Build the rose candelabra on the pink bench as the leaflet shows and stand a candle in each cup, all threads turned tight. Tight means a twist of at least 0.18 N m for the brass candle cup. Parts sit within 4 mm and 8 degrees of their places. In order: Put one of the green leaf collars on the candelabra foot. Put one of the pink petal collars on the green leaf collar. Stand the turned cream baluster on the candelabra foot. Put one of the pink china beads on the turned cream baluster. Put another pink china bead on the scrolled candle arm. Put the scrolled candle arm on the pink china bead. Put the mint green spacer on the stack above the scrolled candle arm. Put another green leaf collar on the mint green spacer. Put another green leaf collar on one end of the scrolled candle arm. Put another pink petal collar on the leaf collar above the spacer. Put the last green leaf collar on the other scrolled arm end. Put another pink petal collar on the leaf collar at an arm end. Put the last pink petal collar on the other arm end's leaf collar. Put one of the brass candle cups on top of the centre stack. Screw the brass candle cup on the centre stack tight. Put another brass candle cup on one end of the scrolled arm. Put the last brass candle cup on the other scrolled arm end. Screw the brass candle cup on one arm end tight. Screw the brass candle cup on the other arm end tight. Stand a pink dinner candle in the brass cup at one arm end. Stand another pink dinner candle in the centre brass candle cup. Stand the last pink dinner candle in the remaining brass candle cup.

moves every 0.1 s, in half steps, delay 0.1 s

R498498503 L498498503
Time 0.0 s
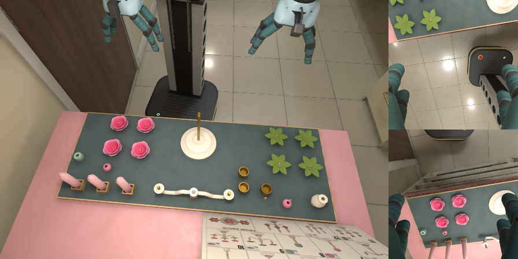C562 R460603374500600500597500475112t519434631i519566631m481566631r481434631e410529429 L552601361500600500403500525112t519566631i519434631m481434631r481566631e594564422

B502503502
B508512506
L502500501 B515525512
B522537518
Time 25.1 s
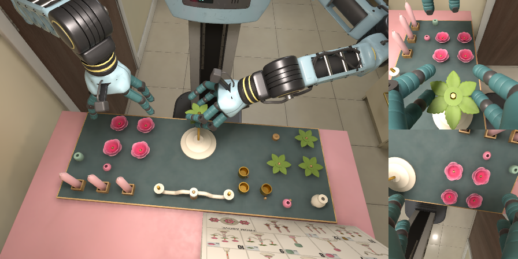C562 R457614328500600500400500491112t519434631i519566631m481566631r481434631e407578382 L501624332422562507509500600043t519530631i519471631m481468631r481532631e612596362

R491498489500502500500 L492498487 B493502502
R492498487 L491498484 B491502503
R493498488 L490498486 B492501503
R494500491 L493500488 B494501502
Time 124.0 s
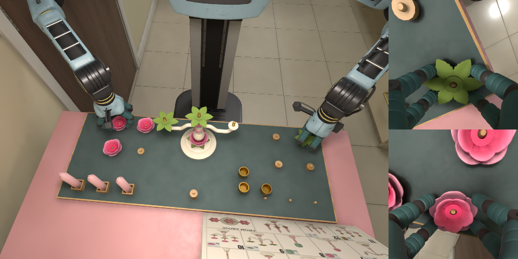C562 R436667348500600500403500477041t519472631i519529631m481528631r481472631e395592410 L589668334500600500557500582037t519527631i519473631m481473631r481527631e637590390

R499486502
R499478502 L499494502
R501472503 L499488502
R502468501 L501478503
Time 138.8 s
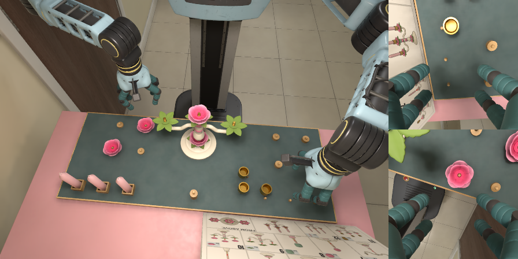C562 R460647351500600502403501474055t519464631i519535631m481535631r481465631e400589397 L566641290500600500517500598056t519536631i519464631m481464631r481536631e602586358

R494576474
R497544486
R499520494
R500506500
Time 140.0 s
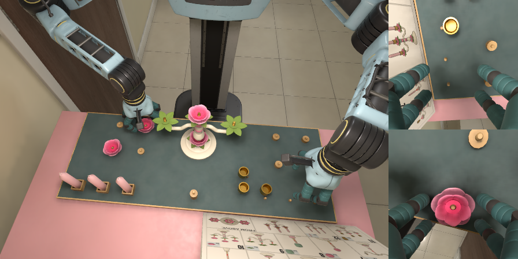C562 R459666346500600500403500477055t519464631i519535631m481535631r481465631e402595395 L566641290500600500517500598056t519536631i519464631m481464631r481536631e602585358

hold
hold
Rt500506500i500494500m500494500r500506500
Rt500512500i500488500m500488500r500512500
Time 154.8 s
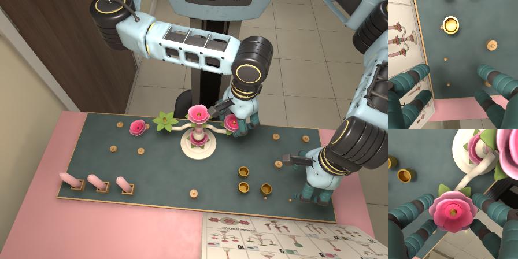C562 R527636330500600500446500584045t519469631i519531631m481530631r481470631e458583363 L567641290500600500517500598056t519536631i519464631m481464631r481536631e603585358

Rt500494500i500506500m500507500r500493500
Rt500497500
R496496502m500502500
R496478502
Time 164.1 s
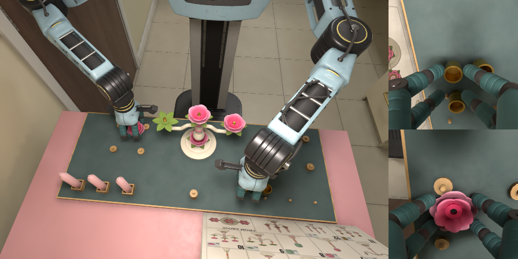C562 R450668344500600500499500400041t519472631i519529631m481528631r481472631e400593398 L534655293500600500517500599022t519519631i519482631m481481631r481519631e581592354

R502478501
R501472503
R501468503
R501468503
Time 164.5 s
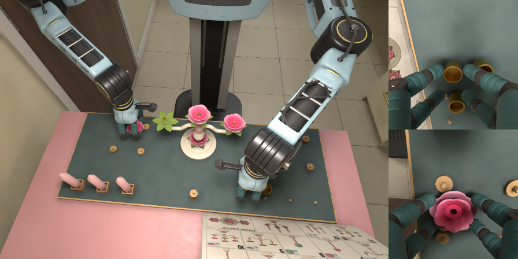C562 R450664344500600500499500400041t519472631i519529631m481528631r481472631e400592399 L534655293500600500517500599022t519519631i519481631m481481631r481519631e581592354

R502476501
hold
hold
hold
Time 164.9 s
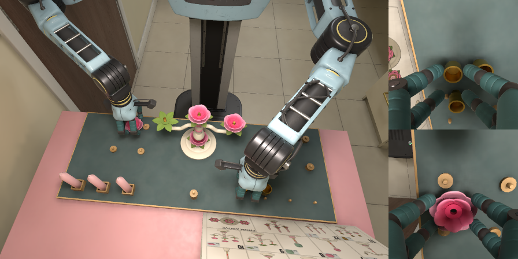C562 R450662344500600501499501400041t519472631i519529631m481528631r481472631e399591399 L534655293500600500517500599022t519519631i519481631m481481631r481519631e581592354

hold
hold
hold
L505500503
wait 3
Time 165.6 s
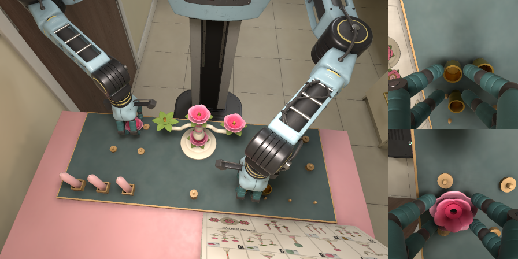C562 R450662344500600501499501400041t519472631i519529631m481528631r481472631e399591399 L534656293500600500517500599022t519519631i519481631m481481631r481519631e581592354

hold
R507476500 L502518501
R515452496 L502538501
R524420490 L502546501
R532398485500502500500 L503540502t500496500i500505500m500505500r500495500
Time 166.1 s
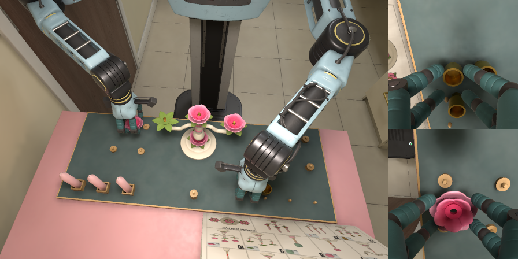C562 R453653342500600500498500400041t519472631i519529631m481528631r481472631e400590398 L534661293500600500517500598022t519519631i519481631m481481631r481519631e580594354

R537380482 L503524502
R544378479499502502500 Lt500496500i500505500m500505500r500495500
R557394473499504502500 Lt500496500i500505500m500505500r500495500
R567418469500504500500 Lt500496500i500505500m500505500r500495500
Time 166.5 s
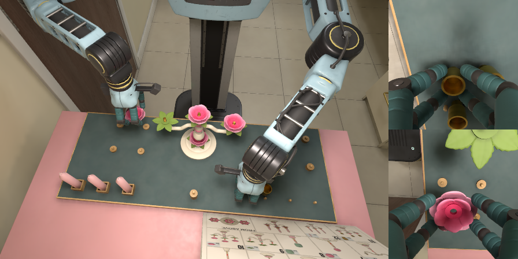C562 R460634338500600500497500400041t519472631i519529631m481528631r481472631e403585392 L534663293500600500517500599011t519514631i519487631m481487631r481513631e579595355

R565448469500504500500 L501500503t500496500
R551472475 Lt500499500i500501499m500501499r500499499
R532488485500502500500 Lt500497499i500506498m500506498r500494498
Lm500505498
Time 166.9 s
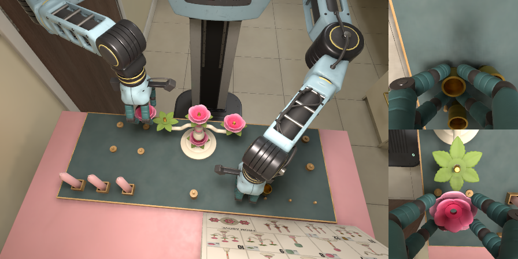C562 R468630334500600500495500400041t519472631i519529631m481528631r481472631e410583384 L534664293500600500517500599007t519512631i519489631m481490631r481511631e579596355

hold
Lr500497499
L502492504
L502484504
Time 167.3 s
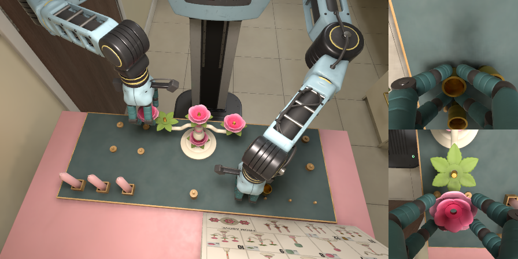C562 R468630334500600500495500400041t519472631i519529631m481528631r481472631e410583383 L534664293500600500517500599004t519511630i519491630m481492630r481509630e579596355

L501474503r500497499
L501468503
L501464503
L502464501
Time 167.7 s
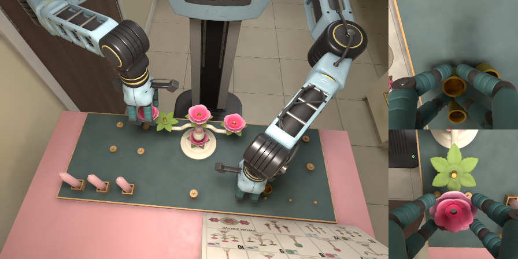C562 R468630334500600500495500400041t519472631i519529631m481528631r481472631e410583383 L534659293500600500517500599004t519511630i519491630m481492630r481509630e580594354

L502474501
L502486504t500497499m500504498r500496498
hold
Lm500504499
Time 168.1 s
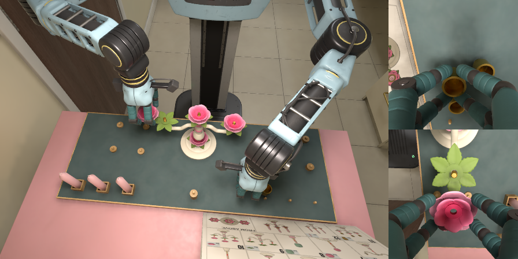C562 R468630334500600500495500400041t519472631i519529631m481528631r481472631e410583383 L534656293500600500517500599003t519511630i519491631m481492630r481508630e581592354

Li500504498
hold
R514500500
R537502499
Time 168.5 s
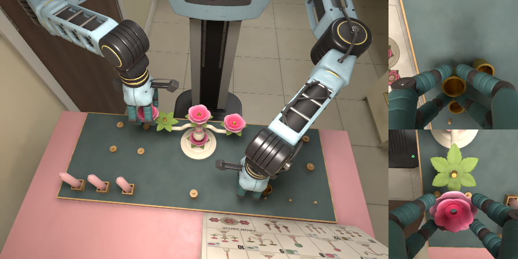C562 R469630334500600500495500400041t519472631i519529631m481528631r481472631e411583383 L534656293500600500517500599003t519510630i519492630m481492630r481508630e581592354

R556504500
R562504498
R549506499
R529508500
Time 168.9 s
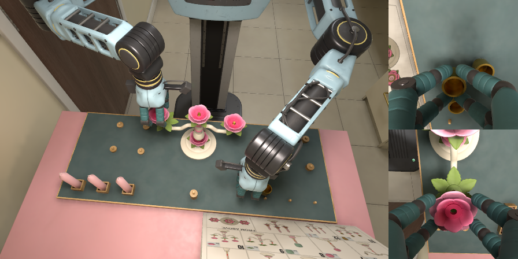C562 R478631333500600500495500400041t519472631i519529631m481528631r481472631e416583378 L535656293500600500517500599003t519510630i519492630m481492630r481508630e581592354

R513512502
R503516502498500499500
R501514503
hold
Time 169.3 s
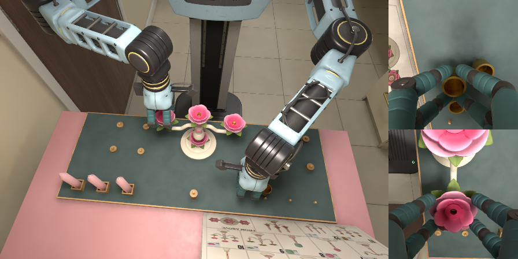C562 R479633333500600500495500400041t519472631i519529631m481528631r481472631e417584378 L534656293500600500517500599003t519510630i519492630m481492630r481508630e581592354

hold
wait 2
R501506503t500502500i500495499m500495499r500505499
R501514503i500497499m500496499r500503499 Lt500499500i500503499m500502499r500497499
Rt500501500i500499500m500499500r500501500 Li500502500r500498500
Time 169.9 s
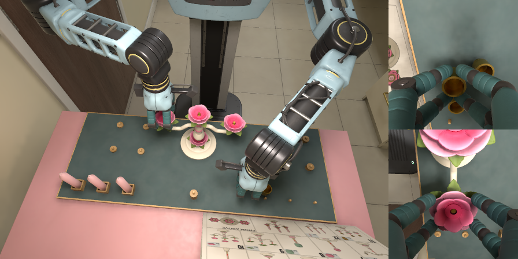C562 R479634333500600500495500400041t519472631i519529631m481528631r481472631e417585378 L534656293500600500517500599003t519510630i519492630m481492630r481508630e581592354

R502508501t500499500i500501500m500501500r500499500
Rt500497500i500503500m500503500r500497500
Rt500495500i500505500m500505500r500495500 Lm500501499
Rt500491500i500509500m500509500r500491500
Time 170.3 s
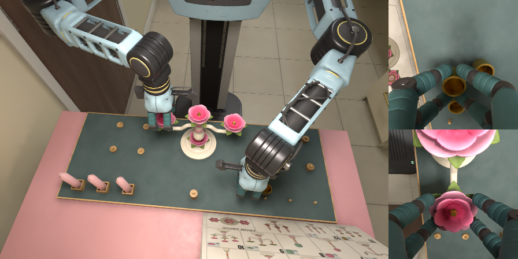C562 R479635333500600500495500400045t519470631i519531631m481530631r481470631e417585378 L534656293500600500517500599004t519511631i519491631m481492630r481509631e581592354

R501498503t500494500i500506500m500507500r500493500
Rm500504500
L499494504500498500500m500503500
L493480517500492500500
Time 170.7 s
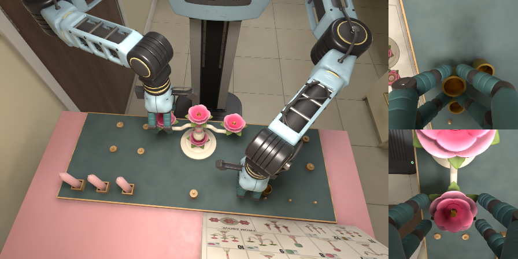C562 R479635333500600500495500400058t519463631i519537631m481537631r481463631e417585378 L534656293500600500517500599004t519511631i519491631m481492630r481509631e581592354

R501496503 L485462533500484500500e518478498
R501480503e499486497 L473436554500472500500e529472500
R499464502 L466416571500462500500e532466500
R492454504 L461402582500456500500e524466500
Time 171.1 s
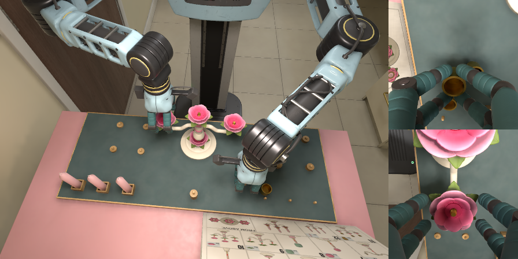C562 R479633333500600500495500400058t519463631i519537631m481537631r481463631e417583378 L530648300500600500504500600004t519511631i519491631m481492631r481509631e586588354

R485456507 L457398587502454501500e517464500
R479466505 L455396588502452501500e508458498
R474480506 L454396589503452499500
R458496508 L454394589503452499500
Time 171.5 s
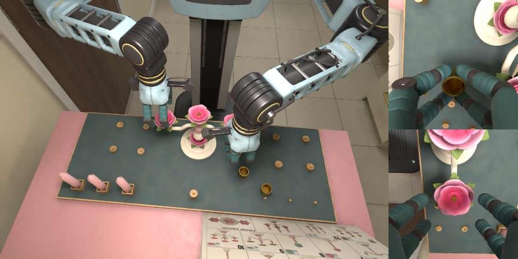C562 R477627334500600500495500400058t519463631i519537631m481537631r481463631e415581379 L524633313500600499481501598004t519511631i519491631m481492631r481509631e589582354

R441512513 L455398590503454499500
R418530517 L453416594503458499500
R404544519 L453442594503466499500
R399552521 L460474579503478499500
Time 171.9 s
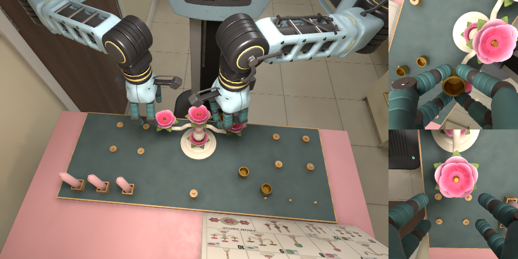C562 R466630335500600499495499400058t519463631i519537631m481537631r481463631e407583387 L517617327500600499456501590004t519511631i519491631m481492631r481509631e587576354

R404550519 L471494557
R424542516 L485504533
R446528512 L494504515502498501500
R471516507 L500502507
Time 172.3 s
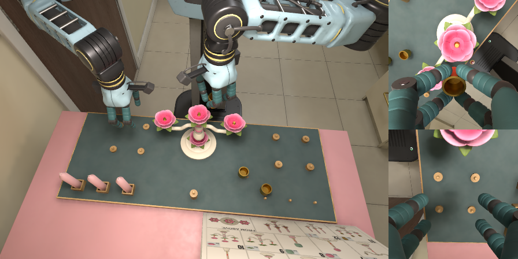C562 R451638338501600500495500400058t519463631i519537631m481537631r481463631e400585397 L511616336500600500450500587004t519511631i519491631m481492631r481509631e584576354

R488506504
hold
L503498502
hold
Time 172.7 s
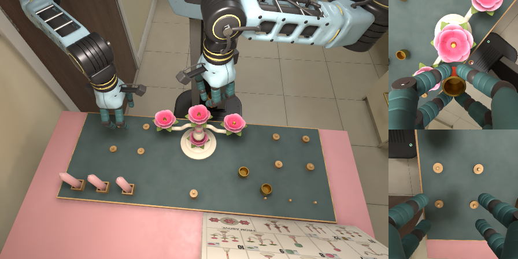C562 R448640338500600500495500400058t519463631i519537631m481537631r481463631e399586398 L511616337500600500450500586004t519511631i519491631m481492631r481509631e585576354

hold
L482500490t499498499i501504498m501503498r501496498
L466502479i501505498m501504498r501495498
L453502473i501505498m501504498r501495498
L456504475t500497499i501506498m501506498r501494498
L471506485t500496499i501507497m501507497r501493497
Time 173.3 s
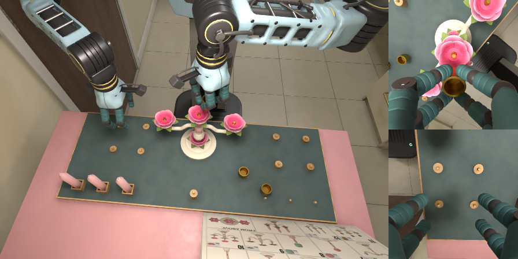C562 R448639338500600500495500400058t519463631i519537631m481537631r481463631e399586398 L506617333500600501450499586003t518511630i519492631m481493631r481508631e577576353

L487510494i501507497m501507497r501493497
L498512499i501506498m501506497r501493497
L502512501t500497499i501505498m501505498r501494498
L503510502i501504498m501504498r501495498
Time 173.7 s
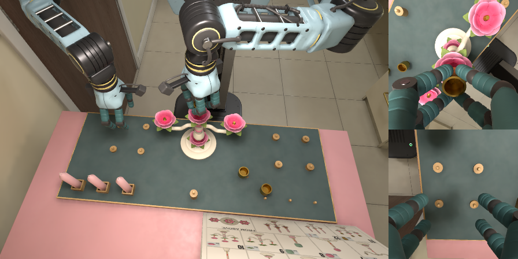C562 R448639339500600500495500400058t519463631i519537631m481537631r481463631e399586398 L503618331500600500450500586002t519510631i519492631m481493630r481508631e575577353

Lt500498499m501503498r501496498
Li501503499m501503499r501496499
Lt499499500i501503499m501503499r501497499
Lt499498500i501504499m501504499r501496499
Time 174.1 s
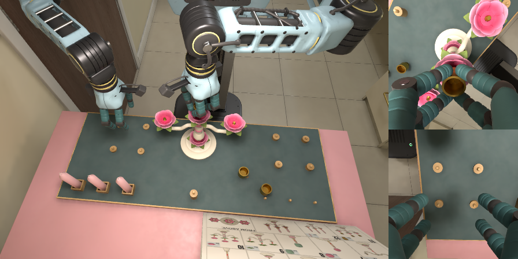C562 R448639338500600500495500400058t519463631i519537631m481537631r481463631e399586398 L503620331500600500450500586003t519510631i519491631m481493631r481508631e576577353

L503498502i501505498m501504498r501496498
L503498502500524500500t500498499i501504498m501504498r501497498
L501498503500570500500t500499499i501503499m501502499r501498499e497496501
L501498503498612499500i501502499r501498499
L501498503498634499500i501502499m501501500
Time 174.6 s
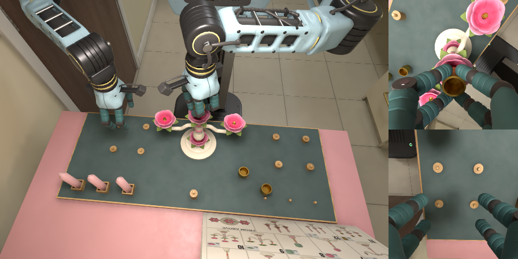C562 R448639338500600500495500400058t519463631i519537631m481537631r481463631e399585398 L503620331500600500469500595003t519510631i519491631m481493630r481508631e575577353

L502498504500642500500i501504498m501503499r501496499
L502498504500644500500t500498499i501506497m501504498r501495498e500502500
L503498502500644500500i500506498
L503498502500644500500t500498499
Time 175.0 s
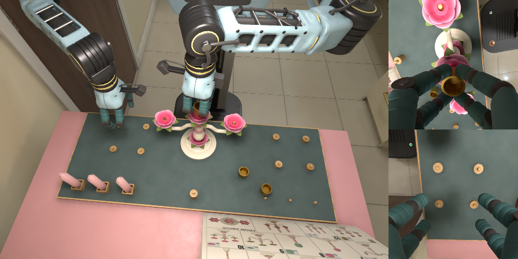C562 R448639338500600500495500400058t519463631i519537631m481537631r481463631e399585398 L503620331500600500548500588003t519510630i519491631m481493631r481508631e575577353

R502498504 L502498504500644500500t500497499i500506498m500505498r500495498
L502498504500646500500i500507497r500494498e497496501
L502498504500646500500m500506498
L503498502500646500500m500505498
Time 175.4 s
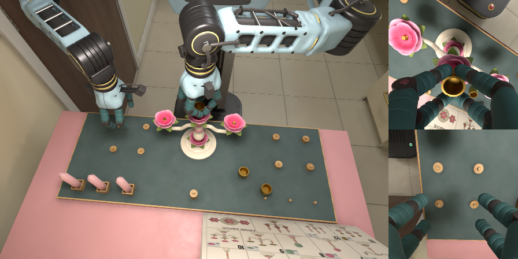C562 R448640338500600500495500400058t519463631i519537631m481537631r481463631e399586398 L503620331500600500597500524001t519509630i519491631m481493630r481508631e575577353

L503498502500644500500i500506498r500495498
L503498502500644500500t499499500i500505498m500504498r500496498
L503498502498644499500m500503499e496498499
L503498502498644499500r500497499
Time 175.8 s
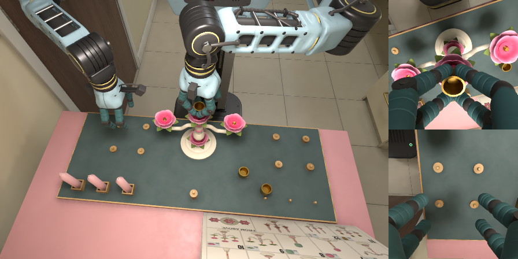C562 R448639339500600500495500400058t519463631i519537631m481537631r481463631e399586398 L503620331500600500583500444002t519509630i519491631m481493630r481508631e575578353

L503498502498644499500t500499500i500504499m500502499
L503500502500644500500t500500499i500503499r500498499
L503498502500646500500t500501500i500502499m500501499r500499499e502498501
L503498502500646500500
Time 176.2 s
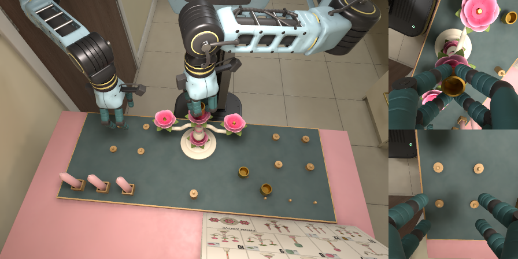C562 R448640339500600500495500400058t519463631i519537631m481537631r481463631e399585398 L503620332500600500504500400003t519510630i519491631m481493631r481508631e575578353

L503498502500644500500t500499500i500503498m500502499r500497499
L503498502500644500500t500497499i500507497m500505498r500494498
L503500502500622500500t500498499i500505498m500504498r500495498
L503498502499582502500t500502500i500500499m500499500r500500499
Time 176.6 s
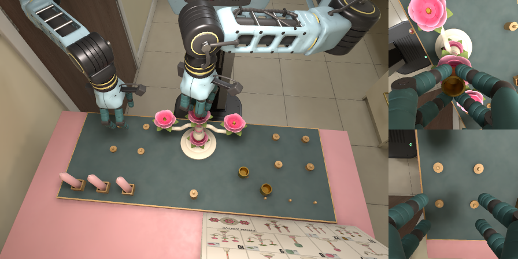C562 R448639339500600500495500400058t519463631i519537631m481537631r481463631e399585398 L503620332500600500430501428002t519509630i519491631m481493630r481508631e575578353

L503498502499544502500t500506501i500495500m500493501r500506500
L503496502499520502500t500506501i500493500m500491501r500508500
L502496501500486500500t499506501i500493501m500491501r500507501e497492501
L502498501500436500500t500503500
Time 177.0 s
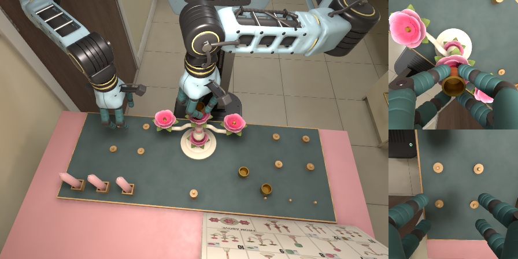C562 R448639339500600500495500400058t519463631i519537631m481537631r481463631e399585398 L503620332500600500418500443012t519515631i519487631m481487631r481514631e575578353

L502498501500392500500t500501500i500498500m500498500r500502500
L503500502500366500500
L503498502500358500500e502496501
L503500502500356500500
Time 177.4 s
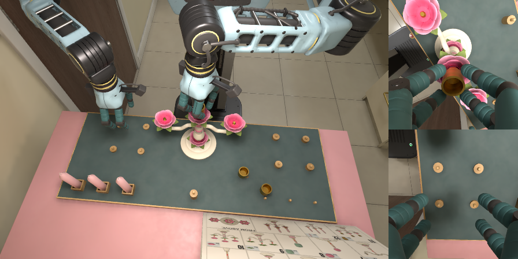C562 R448639339500600500495500400058t519463631i519537631m481537631r481463631e399585398 L503619331500600500463500407017t519516631i519484631m481484631r481516631e575578353

L502498501500356500500
L502498501500356500500
L502498501500356500500
L502500504500356500500e500498500
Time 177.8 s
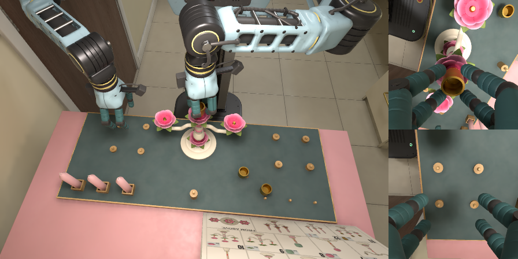C562 R448639339500600500495500400058t519463631i519537631m481537631r481463631e399586398 L503619331500600500553500415017t519516631i519484631m481484631r481517631e575578353

L502500504500356500500
L502500504500356500500
L503500502500356500500
L502498501499354502500e502496501
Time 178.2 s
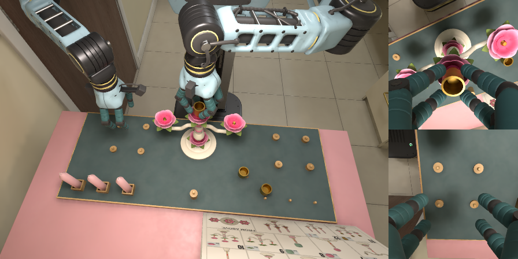C562 R448639339500600500495500400058t519463631i519537631m481537631r481463631e399585398 L503620332501600500596499472017t519516631i519484631m481484631r481517631e575578353

L502498501499354502500
L503498502499356502500
L503498502502356501500
L503498502502356501500e500498500
